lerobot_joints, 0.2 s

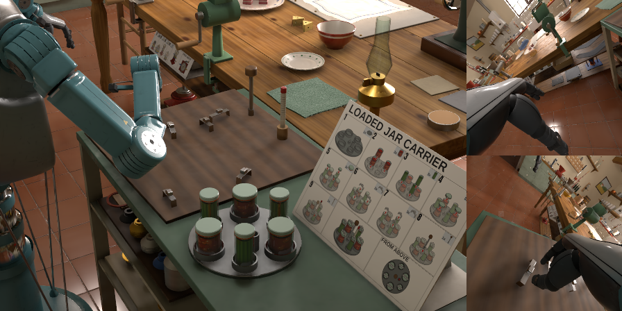R joints 32 38 -40 122 44 -73 7, 430 -127 81, 0 0 -100, 69 72 0, 15, tips 15 26 125, 15 68 125, 6 43 75. L joints 15 15 11 132 11 -105 11, 435 333 137, 0 0 -100, -97 -23 0, 96, tips 15 12 123, 21 -106 124, 4 -106 125. Torso joints 298. Base. Camera -605 -1576 1036, 58 63 -52, 73 -68 -1
{"right_j1.pos": 32.1, "right_j2.pos": 38.4, "right_j3.pos": -39.5, "right_j4.pos": 121.8, "right_j5.pos": 43.9, "right_j6.pos": -73.4, "right_j7.pos": 6.6, "right_grip.pos": 16, "right_thumb_x.pos": 14.7, "right_thumb_y.pos": 25.5, "right_thumb_z.pos": 124.6, "right_index_x.pos": 15.1, "right_index_y.pos": 67.8, "right_index_z.pos": 125.3, "right_middle_x.pos": 6.2, "right_middle_y.pos": 43.5, "right_middle_z.pos": 74.7, "left_j1.pos": 15.2, "left_j2.pos": 15.1, "left_j3.pos": 11.3, "left_j4.pos": 132.3, "left_j5.pos": 11.1, "left_j6.pos": -104.8, "left_j7.pos": 10.7, "left_grip.pos": 100, "left_thumb_x.pos": 15.2, "left_thumb_y.pos": 12.0, "left_thumb_z.pos": 123.1, "left_index_x.pos": 21.2, "left_index_y.pos": -105.7, "left_index_z.pos": 124.2, "left_middle_x.pos": 4.1, "left_middle_y.pos": -106.2, "left_middle_z.pos": 125.3, "t1.pos": 297.5, "forward.pos": 0.0, "left.pos": 0.0, "turn_left.pos": 0.0}

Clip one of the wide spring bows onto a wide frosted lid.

{"right_j1.pos": 32.4, "right_j2.pos": 36.9, "right_j3.pos": -40.8, "right_j4.pos": 120.6, "right_j5.pos": 42.9, "right_j6.pos": -72.9, "right_j7.pos": 6.0, "right_grip.pos": 16, "right_thumb_x.pos": 14.8, "right_thumb_y.pos": 25.5, "right_thumb_z.pos": 124.6, "right_index_x.pos": 14.6, "right_index_y.pos": 68.1, "right_index_z.pos": 125.4, "right_middle_x.pos": 6.2, "right_middle_y.pos": 43.4, "right_middle_z.pos": 74.7, "left_j1.pos": 15.1, "left_j2.pos": 15.1, "left_j3.pos": 11.4, "left_j4.pos": 132.3, "left_j5.pos": 11.1, "left_j6.pos": -104.8, "left_j7.pos": 10.7, "left_grip.pos": 100, "left_thumb_x.pos": 15.1, "left_thumb_y.pos": 12.0, "left_thumb_z.pos": 123.1, "left_index_x.pos": 21.2, "left_index_y.pos": -105.7, "left_index_z.pos": 124.2, "left_middle_x.pos": 4.1, "left_middle_y.pos": -106.2, "left_middle_z.pos": 125.3, "t1.pos": 297.5, "forward.pos": 0.0, "left.pos": 0.0, "turn_left.pos": 0.0}
